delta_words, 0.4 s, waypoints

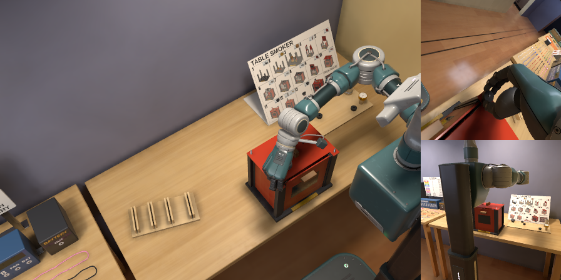R 122 1227 705, 0 100 0, -50 0 -86, 16, tips 13 32 124, 25 62 125, 6 63 125, -10 43 56, -22 42 51. Base. Camera 1477, -7 81 59, 100 9 0

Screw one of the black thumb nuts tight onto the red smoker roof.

R left 1 away 1 cw 6 close 15t514527489i496484494m499487494r500500500l501499501 B500500500
